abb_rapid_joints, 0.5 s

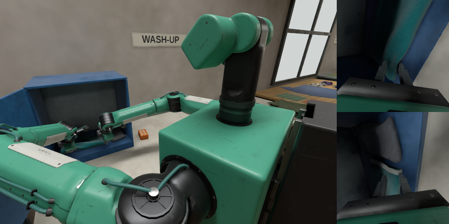R joints 87 9 -99 72 -128 72 172, 781 3 90, 60 -11 -79, -78 12 -61, 32. L joints 98 26 -119 71 -105 38 -39, 843 173 89, 61 -12 -78, -77 13 -62, 32. Torso joints 588. Base. Camera -60 360 607, 62 -69 -38, -74 -67 0
T_ROB_R: MoveAbsJ [86.8,8.9,-98.9,71.7,-128.4,71.7,172.0], vmax, fine, tool0;
T_ROB_R: g_MoveTo 32.1;
T_ROB_L: MoveAbsJ [97.7,25.8,-119.1,71.3,-105.1,37.5,-39.4], vmax, fine, tool0;
T_ROB_L: g_MoveTo 31.6;
Set_torso [587.6];
Set_base [0.0,0.0,0.0];

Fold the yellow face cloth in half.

T_ROB_R: MoveAbsJ [87.7,9.6,-93.1,73.2,-123.5,77.5,167.7], vmax, fine, tool0;
T_ROB_L: MoveAbsJ [101.2,27.0,-117.6,73.1,-96.9,44.7,-45.9], vmax, fine, tool0;
Set_base [0.1,0.0,0.0];
